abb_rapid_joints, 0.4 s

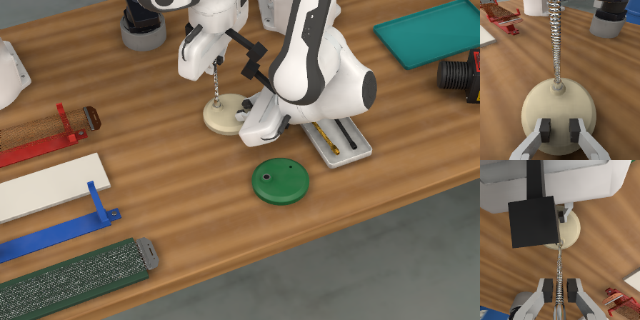R joints 6 19 55 136 -27 36 -140, 285 86 141, -1 -1 -100, 67 -74 0, 16. L joints 2 28 15 145 59 58 12, 321 136 31, -56 -67 -49, -77 64 0, 22. Camera 1402 -206 1188, -63 19 -76, 31 95 -2
T_ROB_R: MoveAbsJ [6.0,19.4,55.4,136.0,-27.3,36.5,-139.8], vmax, fine, tool0;
T_ROB_R: g_MoveTo 16.4;
T_ROB_L: MoveAbsJ [2.1,28.3,14.9,144.8,58.7,57.8,11.8], vmax, fine, tool0;
T_ROB_L: g_MoveTo 21.7;

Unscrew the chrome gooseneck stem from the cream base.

T_ROB_R: MoveAbsJ [15.0,15.6,46.8,136.6,-20.4,34.6,-95.2], vmax, fine, tool0;
T_ROB_L: MoveAbsJ [2.3,28.8,14.9,144.8,58.9,57.2,11.6], vmax, fine, tool0;
